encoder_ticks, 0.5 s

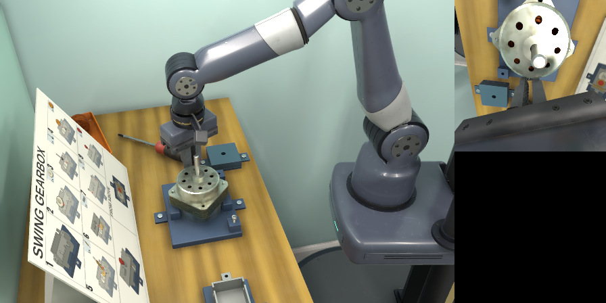R joints -9 29 82 0 69 -119, 505 68 84, 0 -1 -100, 79 61 -1, 10. Torso joints 419. Base. Camera 417 885 791, 1 -77 -63, -100 0 -1
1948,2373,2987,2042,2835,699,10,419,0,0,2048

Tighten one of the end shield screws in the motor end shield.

1950,2368,2994,2046,2836,1233,6,419,0,0,2048
